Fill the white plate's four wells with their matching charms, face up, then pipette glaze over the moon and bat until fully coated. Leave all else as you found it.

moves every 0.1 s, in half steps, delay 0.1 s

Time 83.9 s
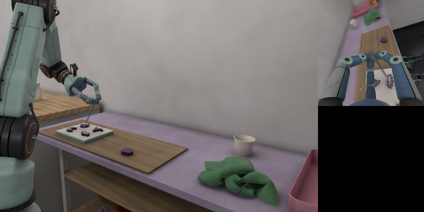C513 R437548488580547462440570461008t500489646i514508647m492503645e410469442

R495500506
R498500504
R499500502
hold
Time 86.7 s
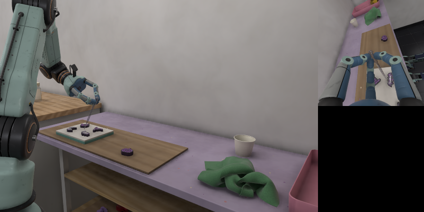C513 R437549489580547463441571461005t500491645i513508647m493502644e409469444

R547478489
R562474486
R575474483503500499500
R584476483503498499500
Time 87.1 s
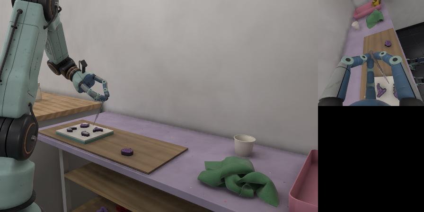C513 R448544487580547463440571462005t500491645i513508647m493502644e413467438

R592480480
R599486479501498498500i483491490m515497492
R603492479503498499500
R606496478503498499500
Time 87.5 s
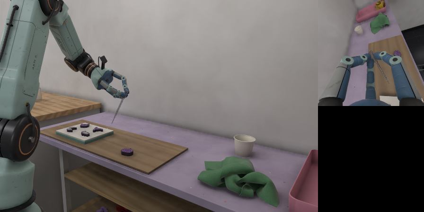C513 R469541482580548465441571462004t500492645i513508647m494502644e417465430

R609498477
R611500478503496499500
R608500479
R609498477
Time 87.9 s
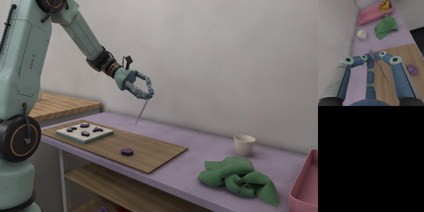C513 R493541477580549466441572463004t500492645i513509647m494502645e420464427

R608498479504498497500
R608500479
R608500479501496498500
R611498478501496498500
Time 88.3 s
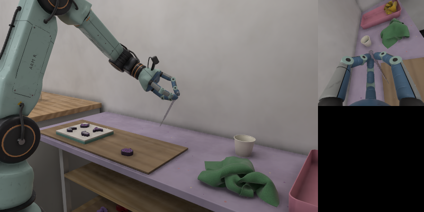C513 R516541472581549468441573464004t500492645i513509647m494502645e424465428

R608500479503498499500
R611500478503498499500
R611500478
R611500478504498497500t500508496i483490490m515498492
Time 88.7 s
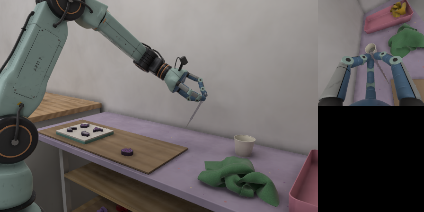C513 R540540467581550469442573464004t500492645i513509647m494502645e432469432

R608500479504496497500
R610500480
R611500478503498499500
R608500479
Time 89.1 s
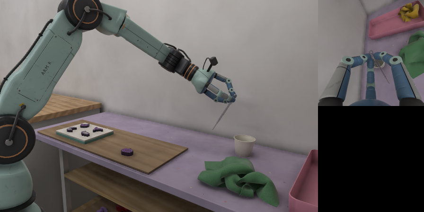C513 R564540463582550471442574465004t500492645i513509647m494502645e444475435

R608500479503498499500
R603500481
R588500483502498496500
R566502487
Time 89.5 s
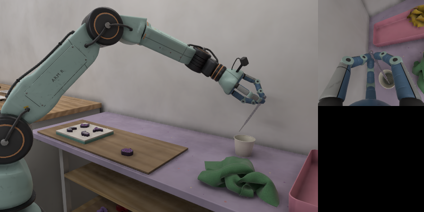C513 R587540458582551472442574466004t500492645i513509647m494502645e458485436

R534500494501498498500
R511500501
hold
hold
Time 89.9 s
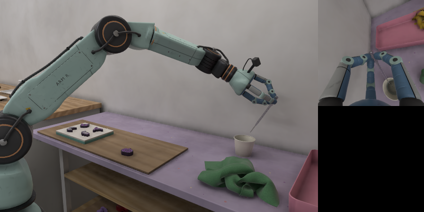C513 R593540457582550473443575466004t500492645i513509647m494502645e464490436

R500502500
Rt500507496i483489489m516499492
hold
hold
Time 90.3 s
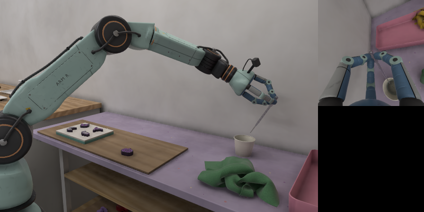C513 R593541457583550473444575466004t500492645i513508647m494503645e464490436

R496514503
R491530505
R486546506
R483554507
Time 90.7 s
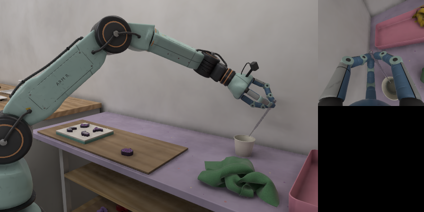C513 R592545457583550473444575466004t500492645i513508647m494503645e464490437

R483554507
R484550506
R487538505
R491526505
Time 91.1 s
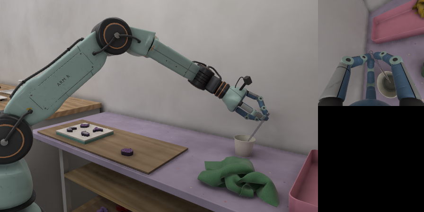C513 R588556459583550473444575466004t500492645i513508647m494503645e464491438

R495514502
Ri482490489
hold
hold
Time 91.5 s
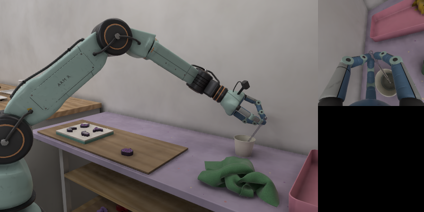C513 R587559459582550473444575466004t500492645i513508647m494503645e464492439

Rt500504498i485492491m512500494
Rt500502499i487493493m510501496
Rt500501500i488494494m508501497
Rt500500499i489495494m507501497
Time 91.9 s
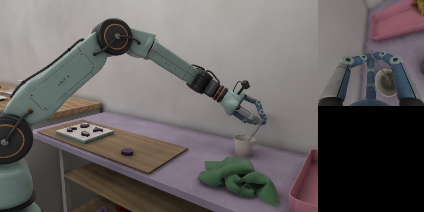C513 R587559459582550473444575466005t500491645i513509647m494503645e464492439

Rt500500499i490495495m506501498
Ri491495495m505502498
Rt500500501
Ri491496496
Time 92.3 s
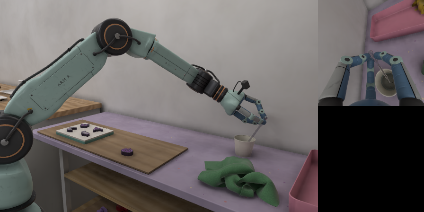C513 R587559459582550473444575466007t500490645i513509647m493503645e464492439

Rm504502499
Ri492496496
hold
hold
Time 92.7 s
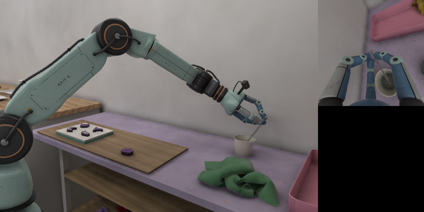C513 R587559459582550473444575466007t500490646i514509647m493503645e464492439

hold
R507486499
R512468497
R520452494
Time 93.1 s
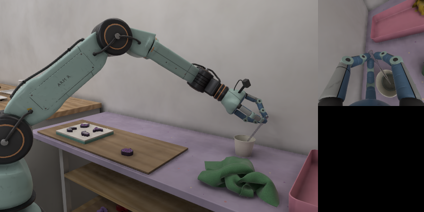C513 R588557459582550473444575466007t500490646i514509647m493503645e464492439

R525440494
R528436493
R521436493
R493442501
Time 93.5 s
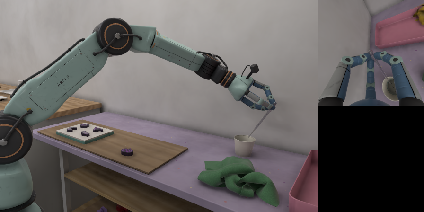C513 R594544458582550473443575466007t500490646i514509647m493503645e465492437

R455452510
R421472517498500499500
R398492522497502501500
R389504524
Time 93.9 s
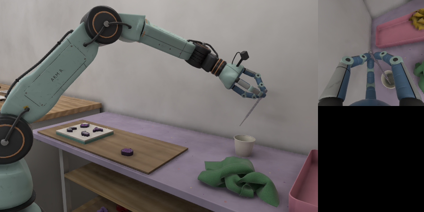C513 R582535460583549473444575465007t500490646i514509647m493503645e458484436

R388508526497502501500
R389506524
R389506524497502501500t500500499
R384506524
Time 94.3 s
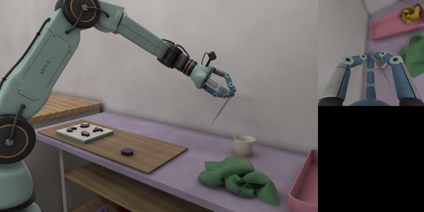C513 R557536465583549472444575464007t500490646i514509647m493503645e443474434

R386508525496504503500
R386508525i493496496m504502499
R388508526
R386506525499504502500
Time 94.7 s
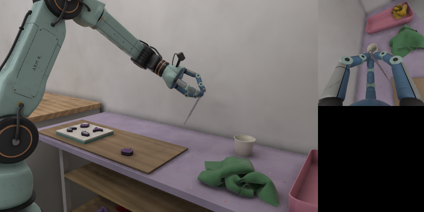C513 R532537471582548470443574463007t500489645i514509647m493503645e431468431

R389506524
R389506524496502503500
R388508526496502503500
R388506526
